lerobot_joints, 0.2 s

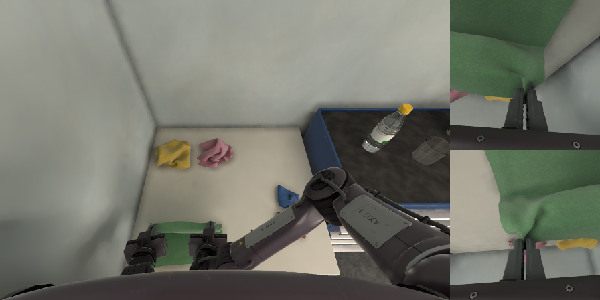R joints 51 2 -132 91 10 -88 122, 331 49 910, 76 -1 -65, 1 100 0, 3. L joints -49 -1 -4 111 13 -13 3, 320 245 910, 74 15 -65, -20 98 0, 4. Torso joints 943. Base. Head 0 54. Camera 125 1 1644, 58 0 -81, 0 -100 0
{"right_j1.pos": 51.1, "right_j2.pos": 2.4, "right_j3.pos": -132.5, "right_j4.pos": 90.7, "right_j5.pos": 10.3, "right_j6.pos": -88.1, "right_j7.pos": 122.5, "right_grip.pos": 3, "left_j1.pos": -49.0, "left_j2.pos": -0.8, "left_j3.pos": -4.3, "left_j4.pos": 111.3, "left_j5.pos": 13.3, "left_j6.pos": -13.1, "left_j7.pos": 3.3, "left_grip.pos": 4, "t1.pos": 942.6, "forward.pos": 0.0, "left.pos": 0.0, "turn_left.pos": 0.0, "pan.pos": 0.0, "tilt.pos": 54.4}

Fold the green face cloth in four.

{"right_j1.pos": 49.2, "right_j2.pos": -0.2, "right_j3.pos": -135.8, "right_j4.pos": 87.8, "right_j5.pos": 11.6, "right_j6.pos": -88.9, "right_j7.pos": 124.5, "right_grip.pos": 0, "left_j1.pos": -50.3, "left_j2.pos": -0.7, "left_j3.pos": -4.4, "left_j4.pos": 108.1, "left_j5.pos": 13.4, "left_j6.pos": -7.7, "left_j7.pos": 4.1, "left_grip.pos": 0, "t1.pos": 942.7, "forward.pos": 0.1, "left.pos": 0.0, "turn_left.pos": 0.0, "pan.pos": 0.0, "tilt.pos": 54.4}
